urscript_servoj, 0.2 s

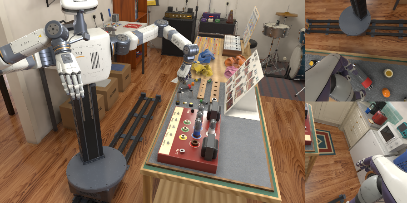R joints 107 45 -72 110 78 -98 62, 524 -166 337, 0 0 -100, 100 0 0, 96, tips 15 -12 123, 21 106 124, 4 106 125, -13 107 122, -28 104 102. L joints 68 109 -77 110 97 -88 -94, 256 591 91, -7 56 -83, 14 83 54, 25, tips 15 -20 124, 15 -74 125, 7 -44 74, -10 -40 66, -21 -39 60. Torso joints 702. Base. Camera 1399 -341 788, -74 44 -51, 50 86 2
servoj([1.8620, 0.7896, -1.2590, 1.9279, 1.3568, -1.7065, 1.0849]) # right
rq_move(0) # right
set_thumb([0.015, -0.012, 0.123]) # right
set_index([0.021, 0.106, 0.124]) # right
set_middle([0.004, 0.106, 0.125]) # right
set_ring([-0.013, 0.107, 0.122]) # right
set_little([-0.028, 0.104, 0.102]) # right
servoj([1.1826, 1.9066, -1.3477, 1.9128, 1.6955, -1.5372, -1.6350]) # left
rq_move(190) # left
set_thumb([0.015, -0.020, 0.124]) # left
set_index([0.015, -0.074, 0.125]) # left
set_middle([0.007, -0.044, 0.074]) # left
set_ring([-0.010, -0.040, 0.066]) # left
set_little([-0.021, -0.039, 0.060]) # left
set_torso([0.702])
set_base([0.000, 0.000, 0.0000])

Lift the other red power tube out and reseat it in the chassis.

servoj([1.1573, 1.8838, -1.3310, 1.9338, 1.6562, -1.5914, -1.7512]) # left
set_index([0.015, -0.075, 0.125]) # left
set_middle([0.007, -0.044, 0.073]) # left
set_ring([-0.010, -0.040, 0.065]) # left
set_base([0.000, 0.000, -0.0002])
